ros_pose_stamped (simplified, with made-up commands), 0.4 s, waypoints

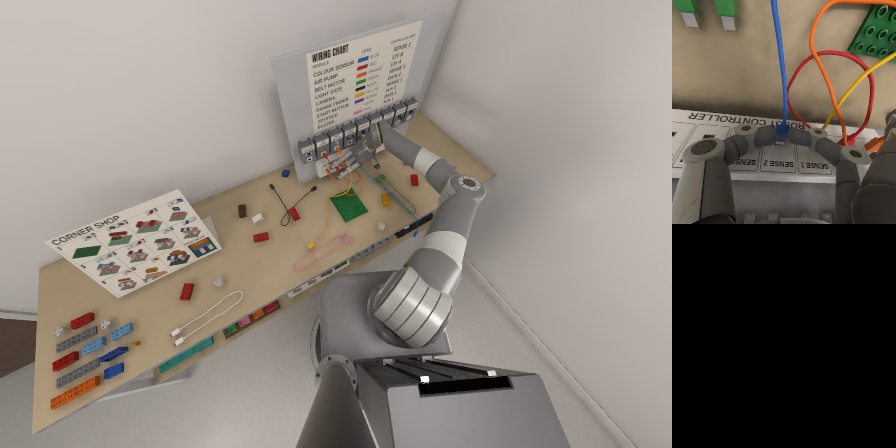R 804 -1 76, 34 24 -91, -54 84 2, 11, tips 0 -20 158, 30 126 155, 0 14 160, -30 126 155. Base. Head -4 62. Camera 4 152 928, 47 -3 -88, -7 -100 0
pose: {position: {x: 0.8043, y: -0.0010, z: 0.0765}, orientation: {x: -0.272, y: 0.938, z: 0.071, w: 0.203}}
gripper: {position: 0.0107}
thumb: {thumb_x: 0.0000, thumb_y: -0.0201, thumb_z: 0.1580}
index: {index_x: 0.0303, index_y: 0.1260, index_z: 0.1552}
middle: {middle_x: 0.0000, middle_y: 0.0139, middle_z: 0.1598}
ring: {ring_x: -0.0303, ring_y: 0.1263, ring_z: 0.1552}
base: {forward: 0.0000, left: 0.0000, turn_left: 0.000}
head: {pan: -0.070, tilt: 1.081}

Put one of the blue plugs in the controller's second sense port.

pose: {position: {x: 0.8080, y: 0.0005, z: 0.0761}, orientation: {x: -0.276, y: 0.937, z: 0.056, w: 0.207}}
gripper: {position: 0.0000}
thumb: {thumb_x: 0.0000, thumb_y: -0.0112, thumb_z: 0.1534}
middle: {middle_x: 0.0000, middle_y: 0.0009, middle_z: 0.1525}
ring: {ring_x: -0.0303, ring_y: 0.1252, ring_z: 0.1568}
base: {forward: 0.0003, left: 0.0000, turn_left: -0.001}
head: {pan: -0.068, tilt: 1.081}
